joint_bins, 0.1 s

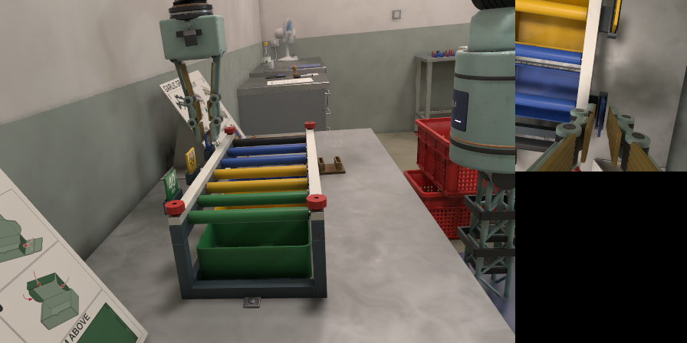R joints -28 52 83 0 46 118, 826 427 173, 0 -1 -100, 100 0 0, 19. Torso joints 235. Base. Camera 601 1302 372, 13 -94 -32, -99 -10 -9

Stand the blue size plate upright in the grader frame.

128 126 128 128 130 128 28 128 128 128 128
